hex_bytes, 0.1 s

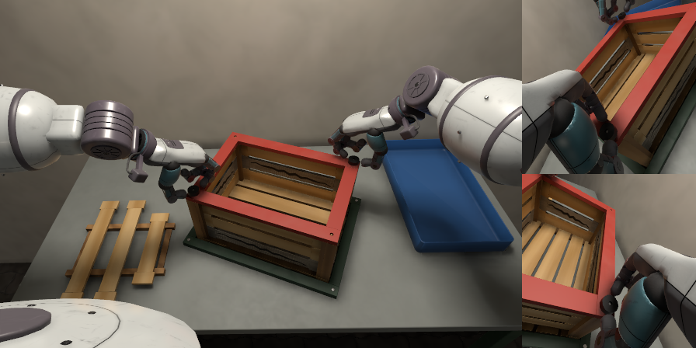R 216 578 615, 0 100 -2, -80 1 60, 20, tips 24 30 133, 25 86 135, 8 54 92. L -180 575 523, -1 100 0, -78 -1 -62, 20, tips 24 -30 133, 25 -86 135, 8 -54 92. Base. Camera 764, -2 71 71, 100 3 0

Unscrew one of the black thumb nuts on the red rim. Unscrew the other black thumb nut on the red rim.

8027F47FB7FC8049BBD5D8008008008008008008008008007FE7F68007F580399CD62800800800800800800800800800800800800
